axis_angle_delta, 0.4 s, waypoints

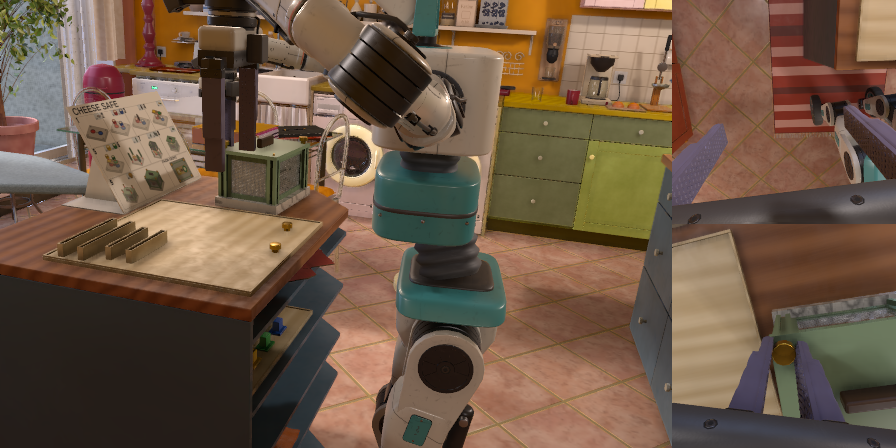R 569 -338 1031, 0 0 -100, -47 -88 0, 24. L 310 370 1170, 0 0 -100, 0 -100 0, 128. Base. Camera 38 1182 1356, 14 -94 -32, -98 -16 5

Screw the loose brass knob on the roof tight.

right position: -0.1 -0.1 0.0; rotation: 0.00 0.00 -1.00 50.3; gripper: 2.1
base: 0.0 0.0 0.0
